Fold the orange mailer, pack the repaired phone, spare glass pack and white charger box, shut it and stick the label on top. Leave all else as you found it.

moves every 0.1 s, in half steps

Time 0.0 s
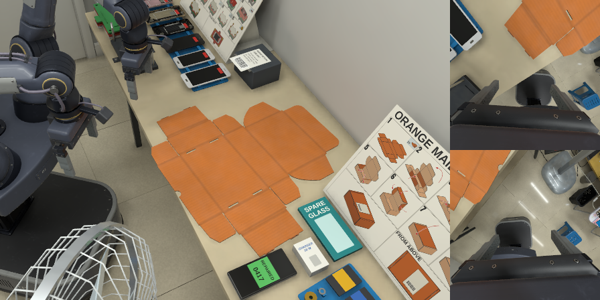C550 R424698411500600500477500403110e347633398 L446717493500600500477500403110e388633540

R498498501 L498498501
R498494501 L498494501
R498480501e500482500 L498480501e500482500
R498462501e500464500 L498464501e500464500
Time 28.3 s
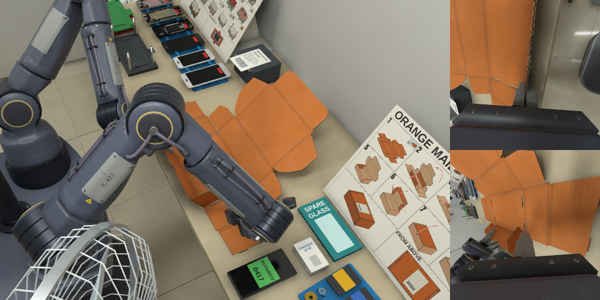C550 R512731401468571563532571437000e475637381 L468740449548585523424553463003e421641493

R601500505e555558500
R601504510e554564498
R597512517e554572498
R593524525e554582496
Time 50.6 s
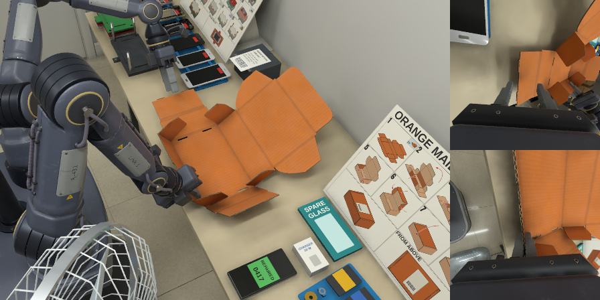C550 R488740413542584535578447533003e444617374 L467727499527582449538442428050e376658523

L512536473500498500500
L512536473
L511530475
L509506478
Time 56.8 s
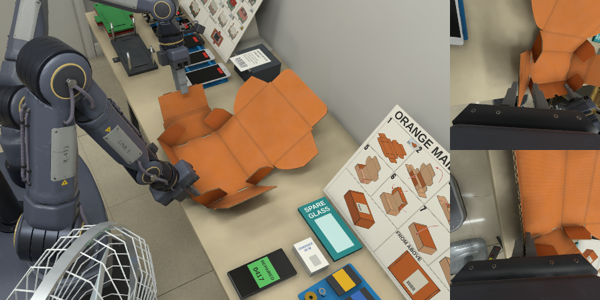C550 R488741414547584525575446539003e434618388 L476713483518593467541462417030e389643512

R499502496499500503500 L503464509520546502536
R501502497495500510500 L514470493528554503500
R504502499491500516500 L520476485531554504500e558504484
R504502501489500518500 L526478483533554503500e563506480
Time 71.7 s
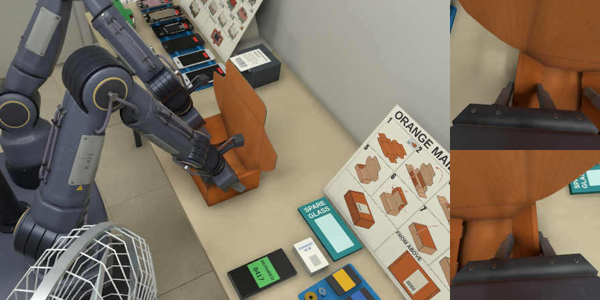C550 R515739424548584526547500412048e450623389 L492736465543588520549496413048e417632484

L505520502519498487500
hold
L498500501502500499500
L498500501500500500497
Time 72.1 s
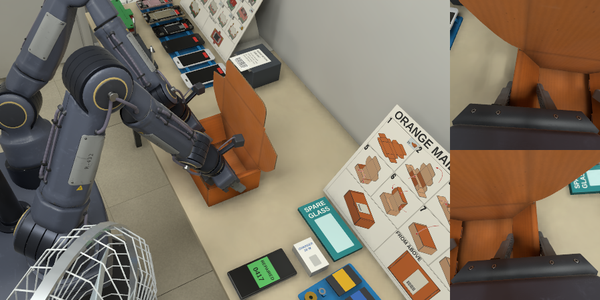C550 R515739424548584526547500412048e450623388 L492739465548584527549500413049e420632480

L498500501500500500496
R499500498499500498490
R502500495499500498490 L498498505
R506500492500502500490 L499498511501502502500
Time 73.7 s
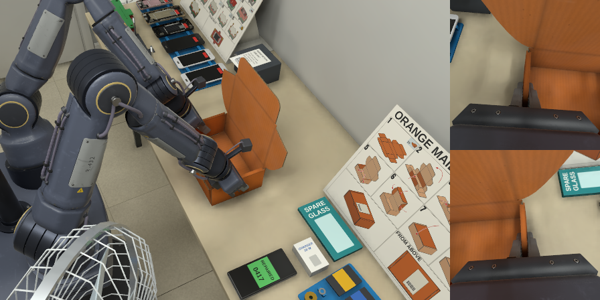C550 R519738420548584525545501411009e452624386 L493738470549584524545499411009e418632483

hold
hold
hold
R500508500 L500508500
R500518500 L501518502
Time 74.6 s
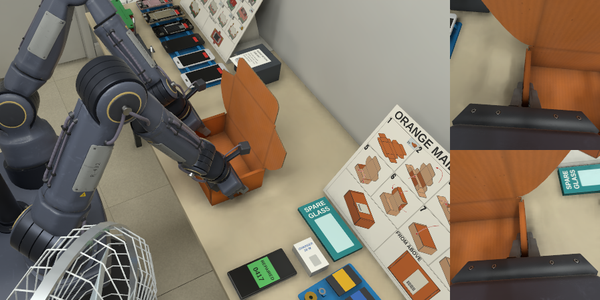C550 R519741420549583524544500410010e458625384 L493741470550583525544500410010e420634483

R506536504 L503540503
L503530503
R506530504
hold
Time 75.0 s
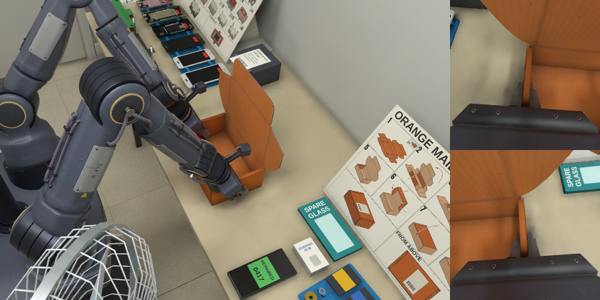C550 R519742420549584524544500410009e459626384 L493742470549584525545500411009e422635483

hold
hold
R510510503500498500513 L512508504500500500513
R514492504 L516490505
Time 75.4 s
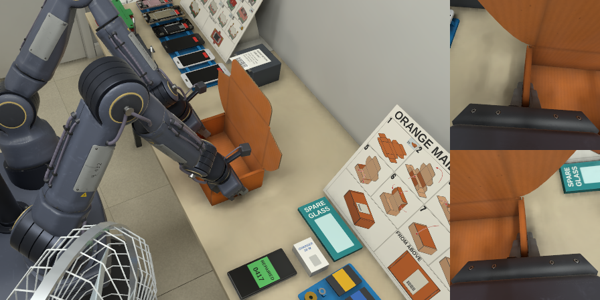C550 R519742420548584524544500410009e458626385 L493742470549584524544500410009e421635483

R515488506 L516486505500500500500
R503488501501500497500
hold
R497490499 L497492497
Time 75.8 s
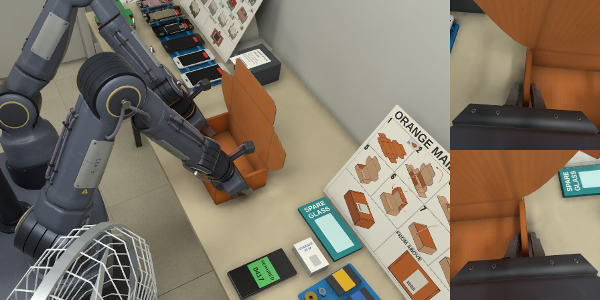C550 R521741421549584524544500410022e456626387 L496741471549584524544500410022e420634483

R500466500500498500500 L497466499
R496440501499498503500 L497440499499500503500
R487434500494498513500 L488436496494500513500
R478446493488500525500e416516575 L478448491488498525500
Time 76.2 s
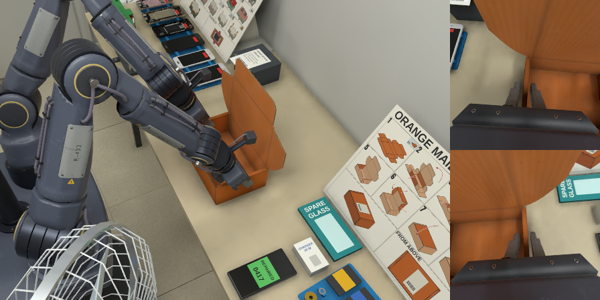C550 R520731421545586523545501411022e440624397 L495731471545586523544500410022e414630484

R470456487481502538500 L471460484481498538500
R466464480478502546478 L467466478478500546478
R473478484482500534500 L475476481482502534500
R486492490491500516500 L486490490491502516500
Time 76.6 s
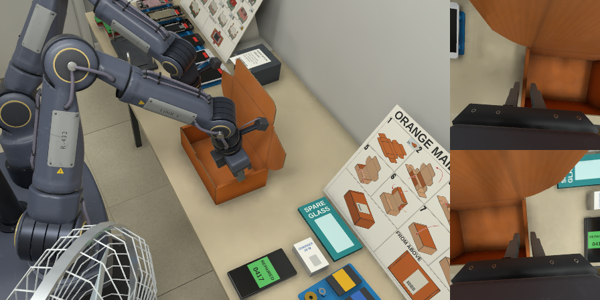C550 R514723418520597510545500411022e434628406 L489723468520597510545500411022e412631488

hold
hold
hold
hold
hold
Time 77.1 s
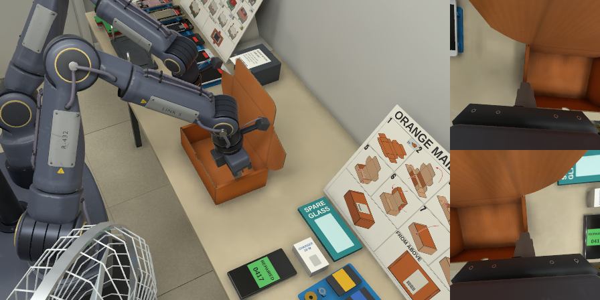C550 R514723418518598509545500410000e434628406 L489723467518598509544500410000e412632488

hold
R495510498496500508500 L497510497496500508500
R490522497491500518500 L492520494491500518500
R493524498493500515500 L494522496493500515500
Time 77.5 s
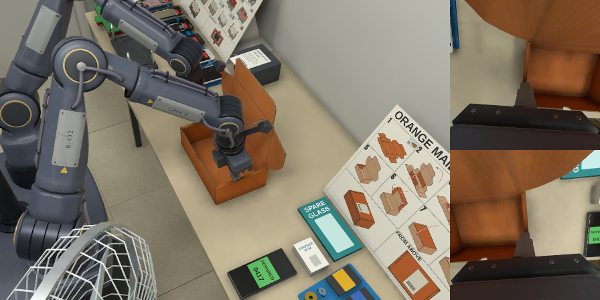C550 R513726418511599505545500410000e437630408 L488726467511599505545500410000e415634489

R497518497 L497518497
R497514497 L497514497
R497518497 L497516497e509512508
R497526497 L497522497
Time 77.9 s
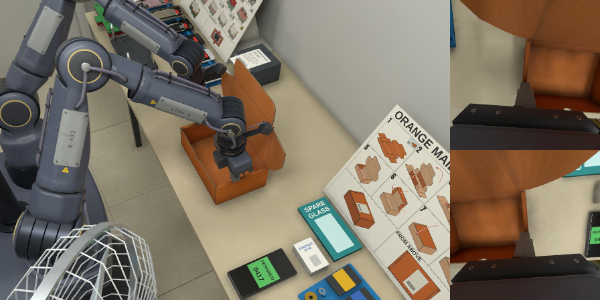C550 R513727418510599505545500411000e439631409 L488727466511599505544500410000e416635490

R497530497 L496528499
R497532497499500503500 L496530499
L496530499499500504500
hold
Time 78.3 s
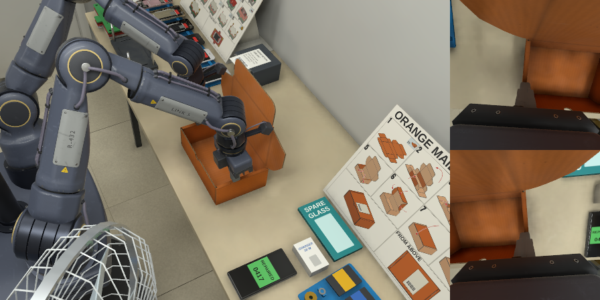C550 R513727418510599505545500411000e439632409 L488727466510599505544500410000e417636490

hold
R499494492e494500500 L496490499
R504458482e487486487 L497452503498504501500
R517442452500500500500e504476469 L498424511499520490500
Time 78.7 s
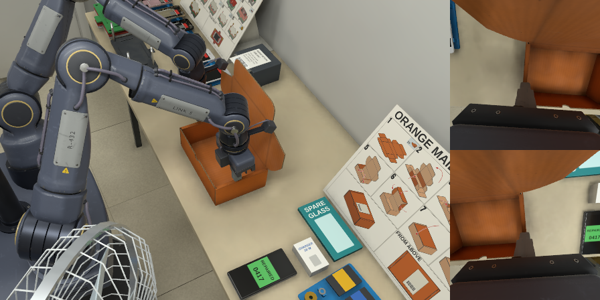C550 R514724416509600504545500411000e438631408 L488724467509599504543500410000e415635490

R527454419499500503540e527476461 L493420517496538482540
R536474395499502504540e547484458 L494432525493550479500
R541486386498502505540 L495440534492556477500
R537500388497500503540 L493448534492558477500
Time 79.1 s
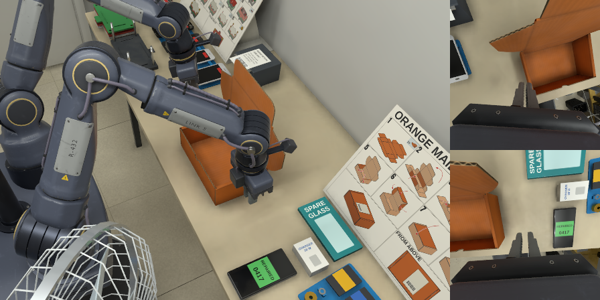C550 R521717396506600503544500410011e446627399 L487709472524597494510491401004e400631496

R530514386498500505540 L493448534492560477500
R523532388498500505540e562512466 L495450535492560475500
R517546390496500506540e564520472 L498456537493560475500
R512554407496500506539e561524475 L504468543493560475500
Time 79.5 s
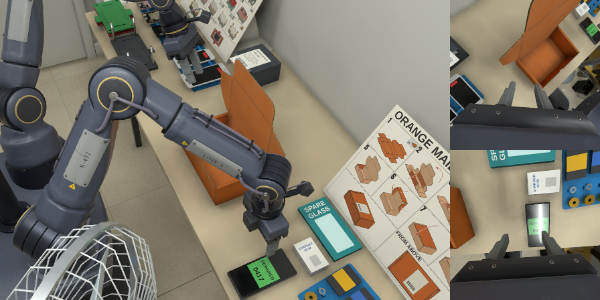C550 R527725370501600501544500410076e459629390 L486697481535590473460489409040e389633503

R511560427e557526480 L513482549492562477500
R505570460 L521496556492560477500
R500574483498502501500 L528504562492560475500
R499548496 L531508565493560475500
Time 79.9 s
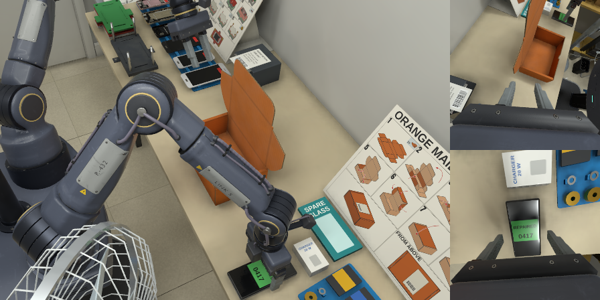C550 R528740362499600500543500410094e470635388 L491696495533582452423494437040e392648515

R498516501 L527510559494556477500e561590536
L514506533495534487500
L504502511498512494500
hold
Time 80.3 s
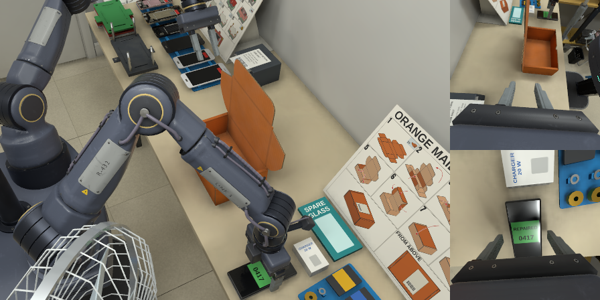C550 R528740362500600500543500410094e470636388 L494697501529577443411500454040e400660520

hold
R500510500
R502522499502500499486
R502526499 L499500498
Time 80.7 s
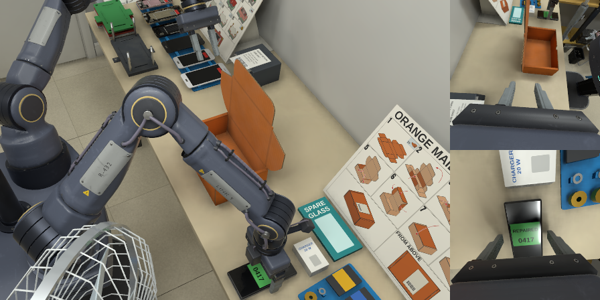C550 R529743362500600500543500410094e471636388 L494697501529577444411500454040e400660520

R502522499500498500500
R500514500
hold
hold
hold
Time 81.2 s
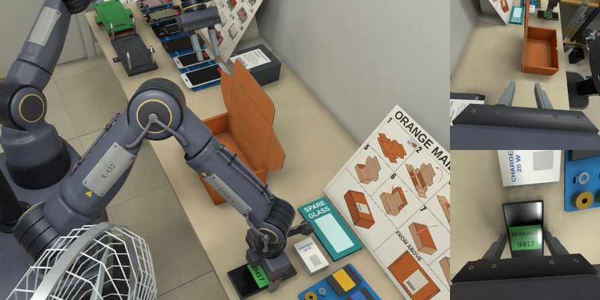C550 R529746363500600500544500410080e473638388 L494698501529577444411500454040e400660520

hold
hold
R499498498500500500496
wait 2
R497500499
R497500499500500500496
hold
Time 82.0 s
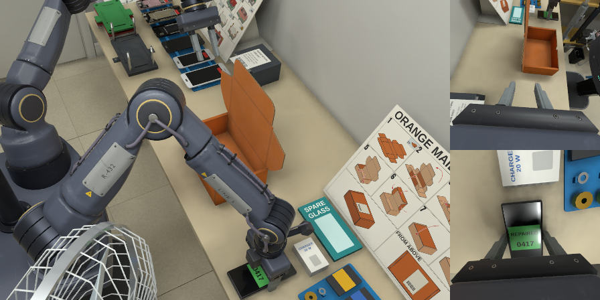C550 R529746362500600500544500410074e473638388 L494698501529577444411500454040e400660520

R499500498500500500496
hold
R500486500
R499460503e483486506
R499442509500488500500e473476503
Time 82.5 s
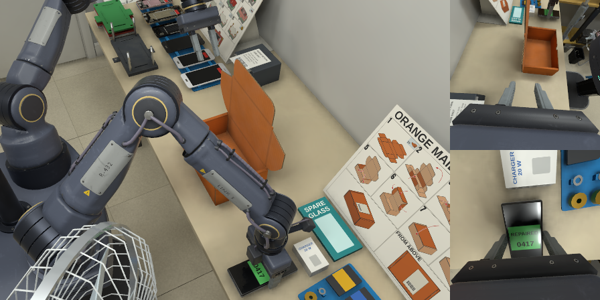C550 R529741363500600500545500411074e472637388 L495698501529577444411500454040e400660520

R498442520500464500500e471474495
R500454530500446500500e473476490
R502460537502438499500e477478489
R501464540502438499500
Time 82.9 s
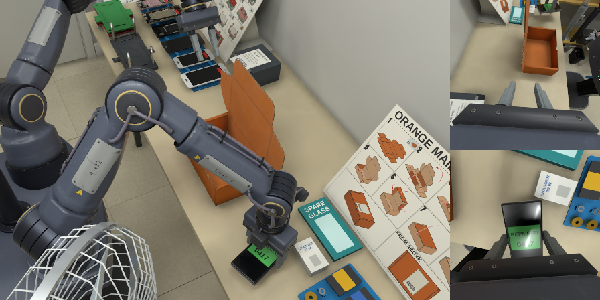C550 R529732369500600500572500431074e466631386 L494698501529577444411500454040e400660520

R500462544500438500500
R497464547500440500500
R495466554500436500500
R490470556500440500500e481490500
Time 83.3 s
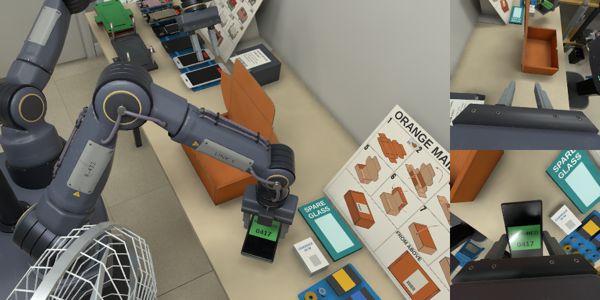C550 R529725379500600500596500471074e461627384 L494698501529577444411500454040e400660520

R487476560500444500500e481492507
R479484562500454500500e482494510
R475492570502466499500e482496517
R467498581502474499500
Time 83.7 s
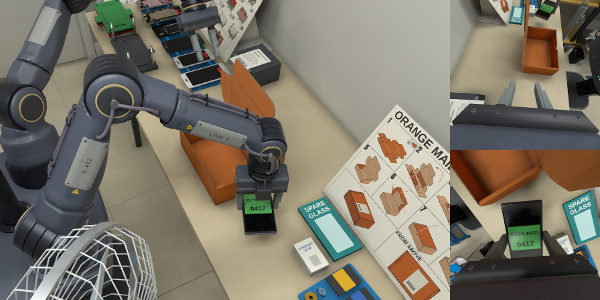C550 R524721395500600500600500508074e456625386 L494698501529577444411500454040e400660520

R459502597500476500500
R456502604500476500500
R456502606500476500500e475510545
R454502607502476499500e476514546
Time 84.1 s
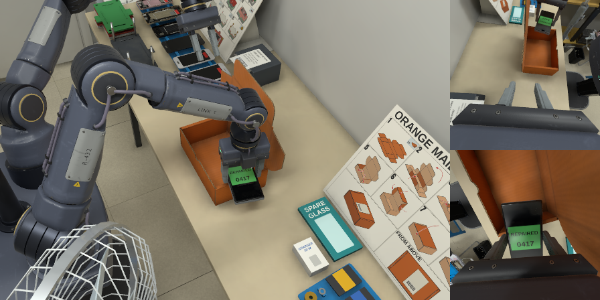C550 R516722415500600500597500524074e451626393 L494698501529577444411500454040e400660520

R453502609503476501500e478516546
R454502607500476500500
R456502604500478500500
R464502580500482500500
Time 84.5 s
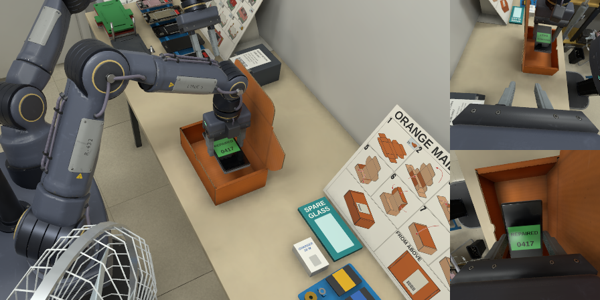C550 R505723441500600500591500542074e446630403 L494698501529577444411500454040e400660520

R481500538
R496498506
hold
hold
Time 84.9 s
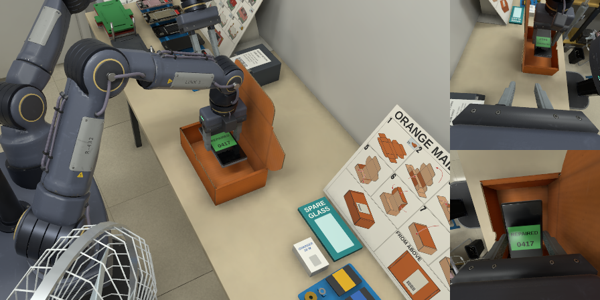C550 R504723444500600500590500544074e445631405 L494698501529577444411500454040e400660520

hold
hold
R500496494
hold
hold
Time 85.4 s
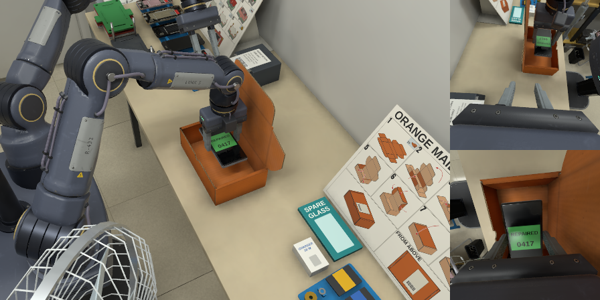C550 R504723444500600500590500544074e445630404 L494698501529577444411500454040e400660520

hold
R497530497500498500500
R494562496500496500500
R496582493e518528528
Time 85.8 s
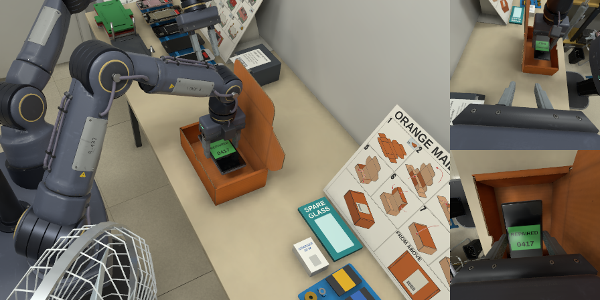C550 R504732443500600499589500546074e447632406 L494698501529577444411500454040e400660520

R497578497e519532530
R497562497502500499500e517528524
R499544496502500499513
R499520498
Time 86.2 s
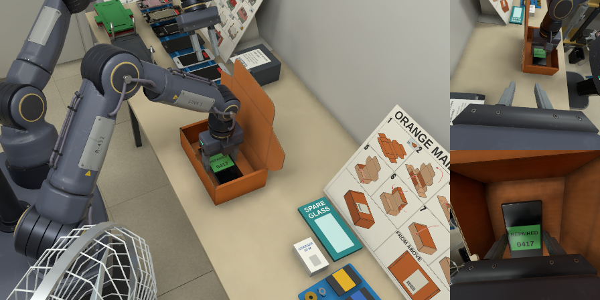C550 R503745443500600500589500546074e450638411 L494698501529577444411500454040e400660520

hold
R499498498
hold
hold
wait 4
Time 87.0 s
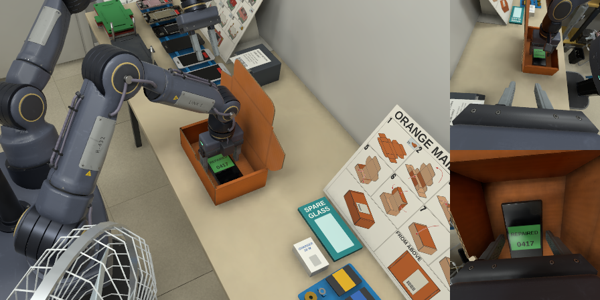C550 R503745443500600500589500546087e450638411 L494698501529577444411500454040e400660520

R499454498
R499410498
R499394496
R504402488e479470471
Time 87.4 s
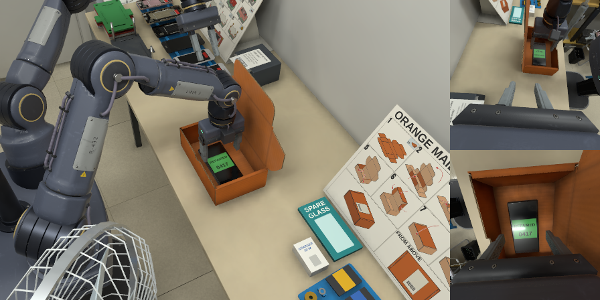C550 R503730443500600500589500546087e447632406 L494698501529577444411500454040e400660520

R517424458497500499500
R531456424496500499510
R545478398495502498500
R551488383493500498500e522486459
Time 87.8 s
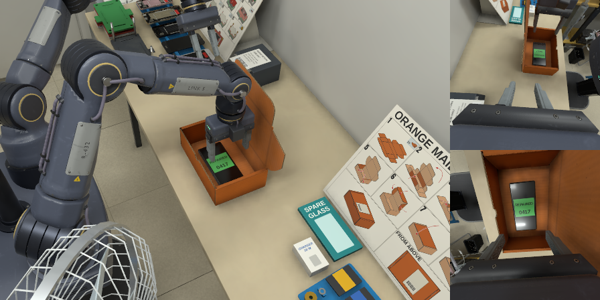C550 R510719429501600498589500545087e447626397 L494698501529577444411500454040e400660520

R551490379493500498500e522490461
R550490381494500496500e524492460
R552492381494500496500e527494461
R556494387492500496500e534502469
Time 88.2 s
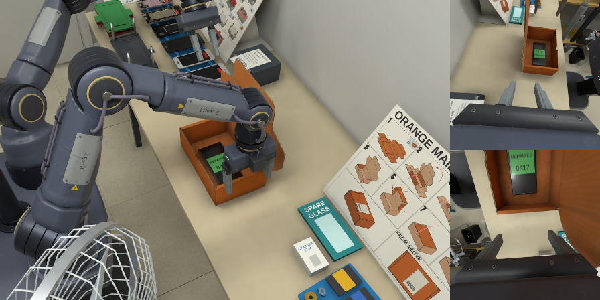C550 R521717404504600493589500545097e452624388 L494698501529577444411500454040e400660520

R569500411492502496500e547516488
R586508437492502496500
R603520469490500495500
R614530493490500495500
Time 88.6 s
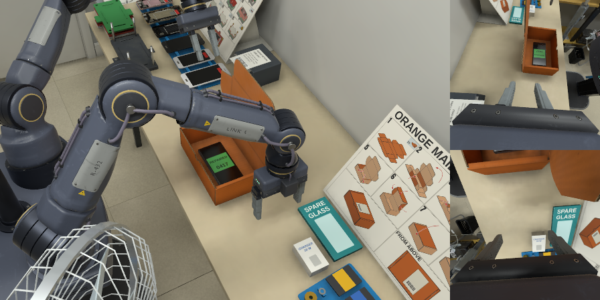C550 R539719390506599487589500545097e464630387 L494698501529577444411500454040e400660520

R623534502490500495500
R621534503492500494500
R611536504491500492500e587614512
R595544505494502494500e575618504
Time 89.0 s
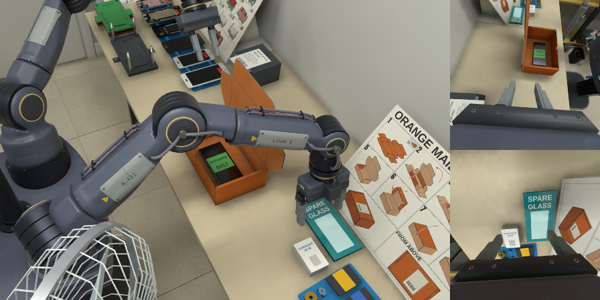C550 R562725390508598481590501545097e484652391 L494698501529577444411500454040e400659520

R559560505496500495500 L497498499
R522570503
R503546501
hold
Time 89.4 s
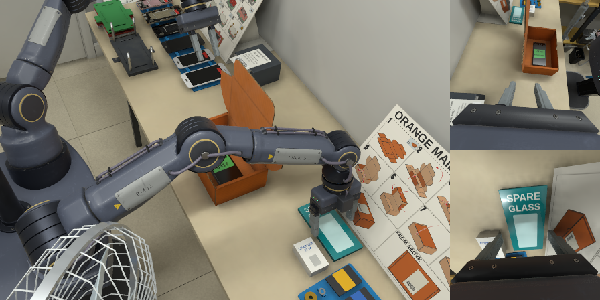C550 R573739391510597478590500544097e491665391 L494698501529577444411500454040e400659520

R498500501
hold
hold
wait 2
R498498501
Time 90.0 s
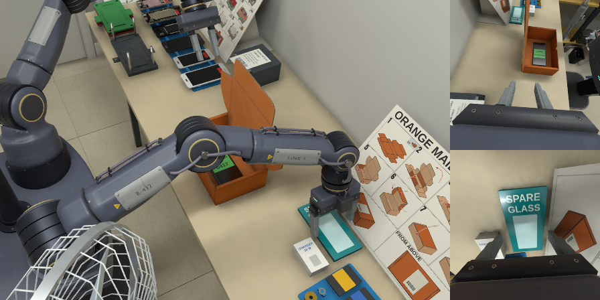C550 R573739391511597478590500544097e491665391 L494698501529577444411500454040e400660520

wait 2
R497498499
hold
R497504499
R500518500
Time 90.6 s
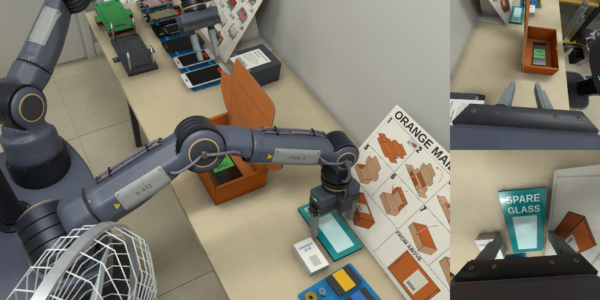C550 R573740391511597478590500545097e491665392 L494698501529577444411500454040e400660520

R500526500
R499524498
R497516497500500500495
R494518496
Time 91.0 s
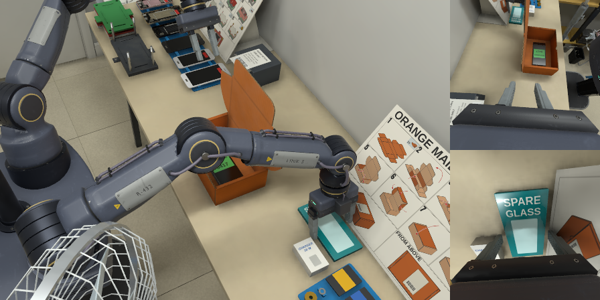C550 R573743392512597479589498545096e491667392 L494697501529577444411500454040e400659520

R492518494
hold
hold
hold
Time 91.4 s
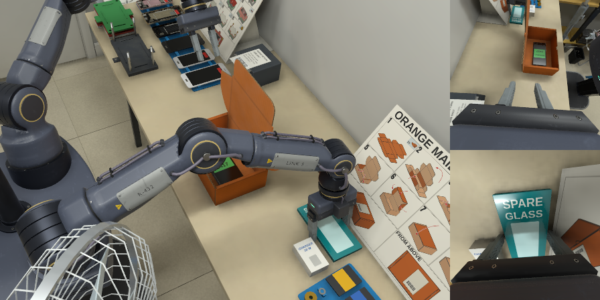C550 R573745391511597478590500545091e491667392 L495698501529577444411500454040e400660520

hold
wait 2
R499498498500500500496
hold
hold
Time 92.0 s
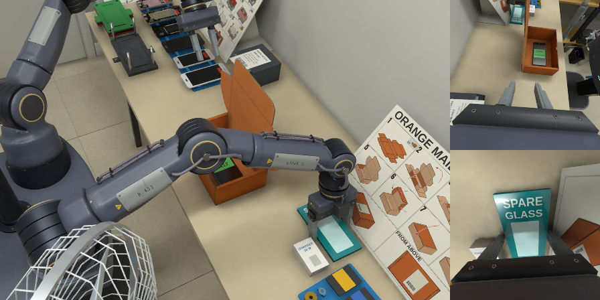C550 R573745391511597478590500545091e491667392 L494698501529577444411500454040e400660520

hold
R497500499500500500496
hold
R497500499500500500496
hold
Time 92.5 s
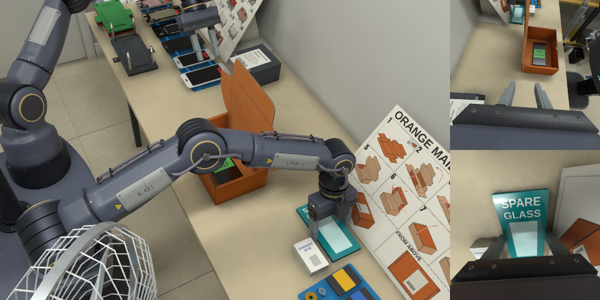C550 R573745391511597478590500545084e491667392 L494698501529577444411500454040e400660520

R497494499502500499496
R493470498502500499505
R486442496
R456436490
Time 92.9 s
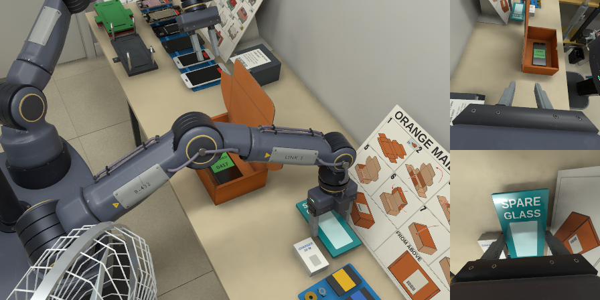C550 R571738391511597479590499545083e490663392 L494698501529577444411500454040e400660520

R425446484e441412514
R404456478e426406513
R394458475e421408504
R392460474
